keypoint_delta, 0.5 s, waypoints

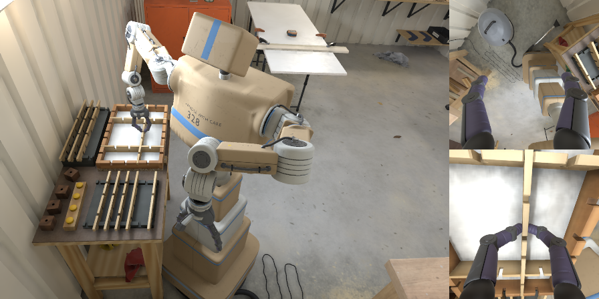R -348 1083 1230, 4 100 -1, 100 -4 7, 2, tips 0 -8 144, 0 10 145. L -11 802 470, 0 100 0, -81 0 58, 126, tips 0 75 146, 0 -74 147. Base. Camera 1137, 6 69 72, 100 -8 0

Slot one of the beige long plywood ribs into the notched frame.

R490468479478501497521499500t500489501i500512501 L500499501499501499499501499 B500500500
